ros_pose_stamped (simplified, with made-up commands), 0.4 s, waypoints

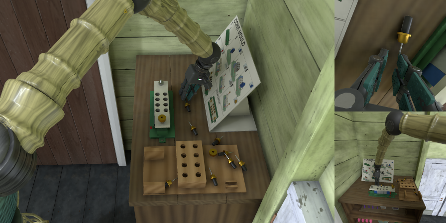R 818 -402 851, -13 33 -94, -58 74 34, 20. Base. Camera -162 -662 1852, 63 22 -74, 33 -94 0
pose: {position: {x: 0.8175, y: -0.4021, z: 0.8506}, orientation: {x: 0.310, y: -0.934, z: -0.179, w: 0.009}}
gripper: {position: 0.0200}
base: {forward: 0.0000, left: 0.0000, turn_left: 0.000}

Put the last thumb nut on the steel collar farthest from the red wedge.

pose: {position: {x: 0.7926, y: -0.4215, z: 0.8906}, orientation: {x: 0.371, y: -0.911, z: -0.179, w: -0.005}}
base: {forward: 0.0001, left: 0.0000, turn_left: 0.000}
